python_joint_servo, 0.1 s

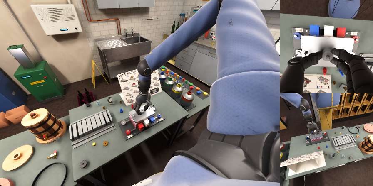R joints -52 136 29 133 -47 0 74, 550 -308 148, 1 3 -100, 0 100 3, 22, tips 0 -22 176, 15 24 178, -15 22 177. Torso joints 794. Base. Camera 130 -49 776, 64 -36 -67, -49 -87 0
arm.servo_j([-0.914, 2.368, 0.507, 2.313, -0.829, -0.006, 1.285])
arm.gripper.move(0.022)
arm.move_thumb(0.000, -0.022, 0.176)
arm.move_index(0.015, 0.024, 0.178)
arm.move_middle(-0.015, 0.022, 0.177)
torso.move(0.794)
base.move(0.000, 0.000, 0.000)

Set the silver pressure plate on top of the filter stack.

arm.servo_j([-0.923, 2.368, 0.505, 2.311, -0.824, -0.015, 1.282])
arm.gripper.move(0.008)
arm.move_thumb(0.000, 0.006, 0.163)
arm.move_index(0.015, -0.002, 0.167)
arm.move_middle(-0.015, 0.000, 0.169)
